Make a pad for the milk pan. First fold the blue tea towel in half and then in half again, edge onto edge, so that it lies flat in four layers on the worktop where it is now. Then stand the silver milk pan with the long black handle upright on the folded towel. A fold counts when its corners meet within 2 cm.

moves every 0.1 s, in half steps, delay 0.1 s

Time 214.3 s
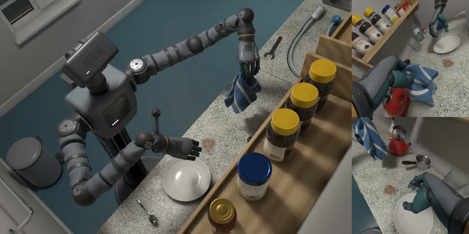C555 R471759391508593535598499481045t515517624i521576626m504577625r487577622l473579609e389730339 L530735452499597475502525597000t520449619i516437627m505453622r487451622l472449609e484733501

R500530497
hold
hold
hold
hold
hold
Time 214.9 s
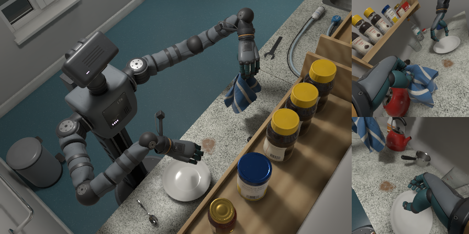C555 R472765390506595529598500480045t515517624i521576626m504577625r487577622l473579609e391732340 L530735452499597475502525597000t520449619i516437627m505453622r487451622l472449609e484733501

R498498501
hold
hold
hold
hold
hold
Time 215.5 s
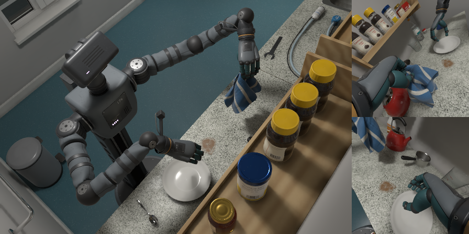C555 R472764390506595529598500480045t515517624i521576626m504577625r487577622l473579609e392731340 L530735452499597475502525597000t520449619i516437627m505453622r487451622l472449609e484733501

hold
hold
hold
R484500492t500502500i500499500r500498500l500498500 L484502485
R472500483498500501500t500507499i500496499m500499500 L472508469
R467500479t500502500i500498500m500498500l500499500 L461512457
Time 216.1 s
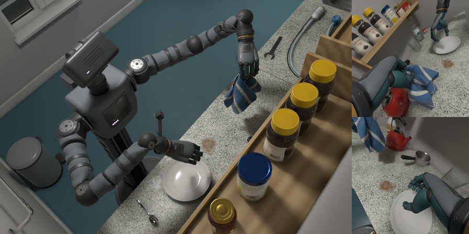C555 R471765389506595529598500480044t515518624i521576626m504577625r487577622l473578609e390732339 L528735450499597475502525597000t520449619i516437627m505453622r487451622l472449609e484734501

R467498479t500504500i500498500m500499500l500499500 L453514450
R470500483t500498500i500501500m500498500 L452516449
R475500486t500498500 L453516447
R484500492 L453516447
L453516447
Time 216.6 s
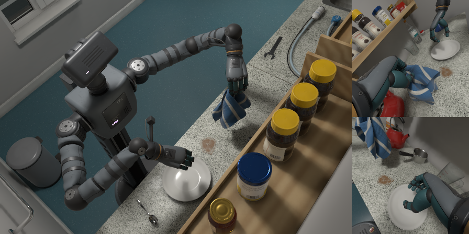C555 R463765384506596529598500480040t515520624i521574625m504575625r487576622l472577609e382732336 L516740436499597476502524597000t520449619i516437627m505453622r487451622l472449609e482738506

L459524451
L462536456500502500500
L473548470
L486556488
L505554514
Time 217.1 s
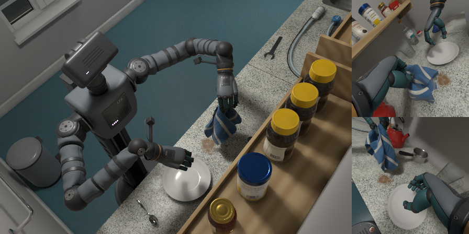C555 R463765384506596529598500480040t515519624i521575625m504574625r487576622l472577609e382732336 L507750425499597476503524597000t520449619i516437627m505453622r487451622l472449609e480741507

L522548533
L531542542
L533538545
L535534547
L535530547
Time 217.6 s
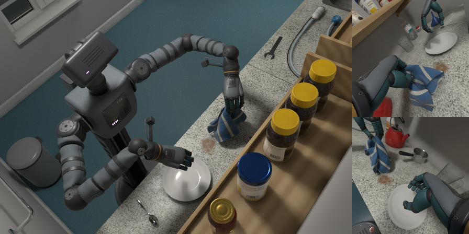C555 R463765384506596529598500480040t515519624i521575625m504574625r487576622l472577609e382732336 L515763435499597475503525597000t520449619i516437627m505453622r487451622l472449609e476741514

L532524543
L527520540
L520514530
L513510520
L504504509
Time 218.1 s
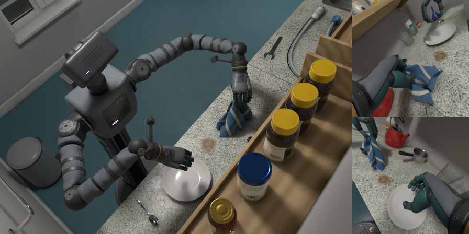C555 R463765384506596529598500480040t515519624i521575625m504574625r487576622l472577609e382732336 L524769445499597475503525597000t520449619i516437627m505453622r487451622l472449609e475741515

hold
L496498501
hold
hold
hold
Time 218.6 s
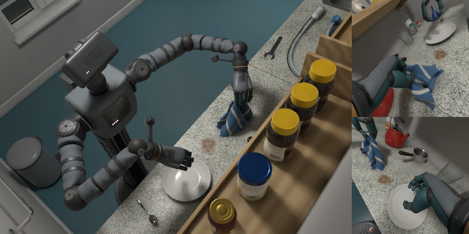C555 R463765384506596529598500480040t515519624i521575625m504574625r487576622l472577609e382732336 L524769446499597475503525597000t520449619i516437627m505453622r487451622l472449609e475741515

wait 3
L492508489
L486520478499498498500
L481530472502496499500e500500500
L479532471504496499500
L477534469504496499500
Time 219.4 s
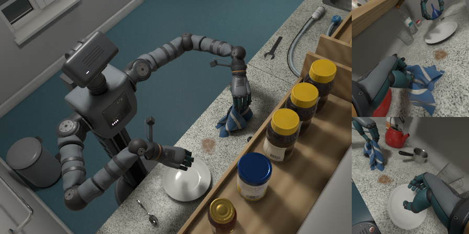C555 R463765384506596529598500480040t515519624i521575625m504574625r487576622l472577609e382732336 L523773442500597476502524597000t520449619i516437627m505453622r487451622l472449609e474741516

L476536471504494499500
L476534471504494499500
L477534472507494500500
L479534471507494500500
L480532473506494501500
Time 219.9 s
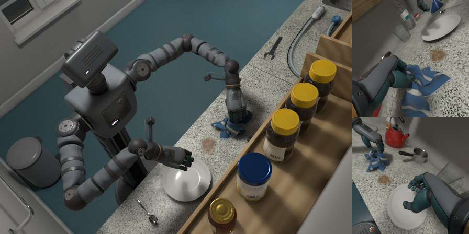C555 R463765384506596529598500480040t515519624i521575625m504574625r487576622l472577609e382732336 L517783434501598481497519598000t520449619i516437627m505453622r487451622l472449609e474743515

L483526480504494499500
L486518485t500479488i504525491r500499500
L491510492500498500500t498491495i504520493m500495501r500493501l499493501
Lt495515503i503501498m499483503r500483501l499483501
Lt492533505i498489498m499477504r500474501l500475500
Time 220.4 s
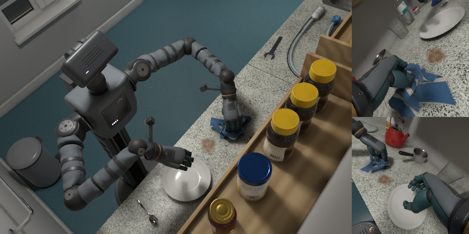C555 R463765384506596529598500480040t515519624i521575625m504574625r487576622l472577609e382732336 L514790429502599485493515599000t523449619i523436627m505453621r487449622l472447609e475745513

Lt493535505i499485499m499476503r500480500l501480499
Lt497527502i500484500r500489499
Lt499510500i500494500m500492500r500496499l501495499
Lt500501500i500499500r500498499
Li500501500
